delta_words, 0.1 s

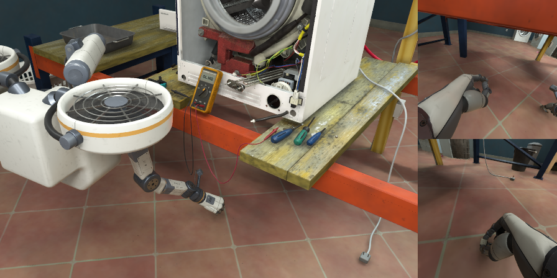R 58 1209 1343, 20 87 46, 94 -3 -35, 5, tips 14 30 125, 16 56 125, 7 44 65, -10 42 59, -22 40 53. L -364 982 1414, 71 69 -8, -20 8 -98, 0, tips 33 -78 94, 28 -110 122, 6 -40 64, -10 -38 59, -22 -38 55. Camera 1238, 1 53 85, 100 -1 0

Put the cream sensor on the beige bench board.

R right 10 up 4 near 32 ccw 1 tipright 1 close 5t500508498i501493497m500500501r500500500l500500500 L right 0t500500501i500500500m500500500r500501500l500500500
